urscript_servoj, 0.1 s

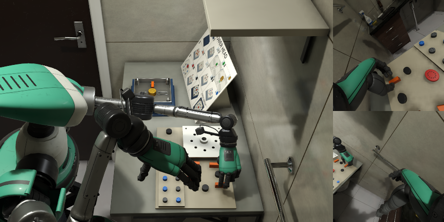R joints 137 52 -64 87 -91 116 -145, 439 -272 485, 0 0 -100, 100 0 0, 96, tips 15 -12 123, 21 106 124, 4 106 125, -13 107 122, -28 104 102. L joints 85 8 -56 37 91 -82 -67, 644 31 52, -1 -2 -100, -1 100 -2, 22, tips 15 -28 124, 23 -65 125, 6 -66 125, -10 -40 66, -22 -39 60. Torso joints 206. Base. Camera 427 -762 1154, 1 72 -69, 100 -1 1
servoj([2.3858, 0.9043, -1.1247, 1.5254, -1.5901, 2.0162, -2.5248]) # right
rq_move(0) # right
set_thumb([0.015, -0.012, 0.123]) # right
set_index([0.021, 0.106, 0.124]) # right
set_middle([0.004, 0.106, 0.125]) # right
set_ring([-0.013, 0.107, 0.122]) # right
set_little([-0.028, 0.104, 0.102]) # right
servoj([1.4902, 0.1475, -0.9687, 0.6476, 1.5808, -1.4295, -1.1746]) # left
rq_move(196) # left
set_thumb([0.015, -0.028, 0.124]) # left
set_index([0.023, -0.065, 0.125]) # left
set_middle([0.006, -0.066, 0.125]) # left
set_ring([-0.010, -0.040, 0.066]) # left
set_little([-0.022, -0.039, 0.060]) # left
set_torso([0.206])
set_base([0.000, 0.000, 0.0000])

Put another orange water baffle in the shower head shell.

servoj([1.4850, 0.1463, -0.9686, 0.6454, 1.5809, -1.4306, -1.1857]) # left
set_ring([-0.010, -0.041, 0.066]) # left
set_little([-0.021, -0.039, 0.060]) # left
